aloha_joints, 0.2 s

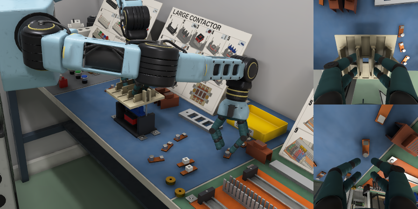R joints 89 39 -106 63 -90 91 -113, 536 -348 50, -21 -22 -95, 73 -69 0, 22, tips 18 -19 131, 19 19 131, -19 19 131, -19 -19 131. L joints 111 -1 -106 97 -70 73 18, 345 -87 138, 0 2 -100, 28 -96 -2, 30, tips 19 22 130, 19 -24 131, -19 -24 131, -19 23 130. Torso joints 712. Base. Camera 8 -1178 681, 31 83 -47, 94 -34 3
[1.946, -0.023, -1.849, 1.694, -1.214, 1.276, 0.321, 0.27, 0.019, 0.022, 0.130, 0.019, -0.024, 0.131, -0.019, -0.024, 0.131, -0.019, 0.023, 0.130, 1.550, 0.687, -1.849, 1.107, -1.575, 1.587, -1.964, 0.19, 0.018, -0.019, 0.131, 0.019, 0.019, 0.131, -0.019, 0.019, 0.131, -0.019, -0.019, 0.131, 0.712, 0.000, 0.000, 0.000]

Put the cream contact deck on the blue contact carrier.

[1.937, -0.030, -1.856, 1.685, -1.218, 1.273, 0.318, 0.14, 0.019, -0.002, 0.120, 0.019, 0.014, 0.110, -0.019, 0.014, 0.110, -0.019, -0.014, 0.111, 1.548, 0.682, -1.848, 1.095, -1.574, 1.587, -1.971, 0.19, 0.018, -0.020, 0.131, 0.019, 0.019, 0.131, -0.019, 0.019, 0.131, -0.019, -0.020, 0.131, 0.712, 0.000, 0.000, 0.000]
